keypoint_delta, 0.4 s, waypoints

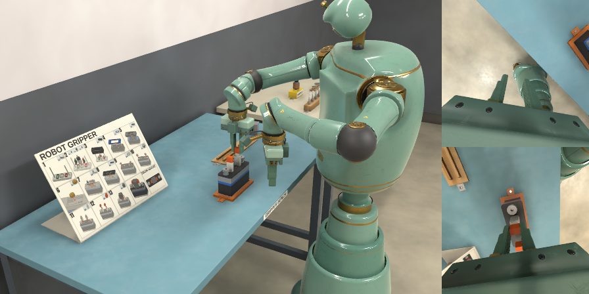R 48 692 1518, 1 100 1, 86 0 -50, 20. L 140 660 1228, -1 100 0, 1 0 100, 32. Base. Camera 845, -1 41 91, 100 2 0

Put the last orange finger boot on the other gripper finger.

R500514500509500495491500505 L499500500500501500500501500 B500500500
